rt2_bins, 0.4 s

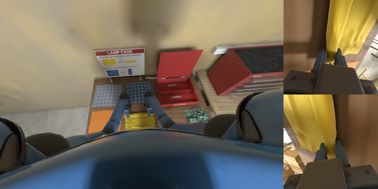R 336 -98 31, -43 1 -90, 90 0 -43, 24. L 337 100 31, -43 -1 -90, -90 0 43, 24. Base. Head -6 63. Camera 92 -7 920, 45 -5 -89, -10 -99 0

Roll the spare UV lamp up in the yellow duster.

0 127 128 128 128 70 128 203 127 128 129 129 71 128 204 128 128 128 128 128
